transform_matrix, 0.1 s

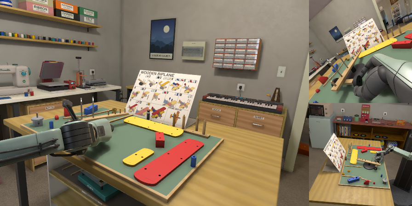R 344 -322 51, 86 27 -42, 30 -95 0, 18, tips 19 30 148, 20 82 150, 8 54 76, -13 51 68. Base. Camera -401 -254 332, 89 -41 -22, -41 -91 5
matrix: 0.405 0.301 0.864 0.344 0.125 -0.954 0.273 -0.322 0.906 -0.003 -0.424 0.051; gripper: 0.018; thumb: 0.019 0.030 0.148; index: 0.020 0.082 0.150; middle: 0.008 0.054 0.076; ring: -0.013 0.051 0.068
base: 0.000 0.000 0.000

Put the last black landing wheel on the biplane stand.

matrix: 0.405 0.300 0.864 0.349 0.125 -0.954 0.273 -0.320 0.906 -0.003 -0.424 0.051; gripper: 0.003; thumb: 0.019 0.037 0.147; index: 0.021 0.074 0.149
